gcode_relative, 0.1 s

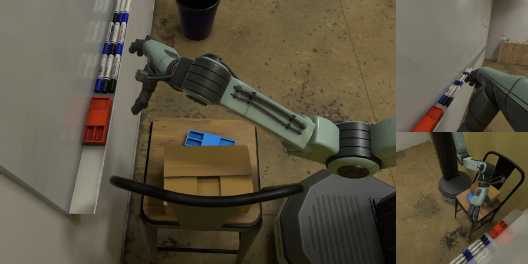R 794 -235 844, 59 -3 -81, 10 -99 11, 115, tips 20 -26 140, 27 138 141, 5 138 142, -17 140 137. Camera 649 228 1438, -1 -48 -88, -100 -2 2

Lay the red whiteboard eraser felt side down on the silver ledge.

M2
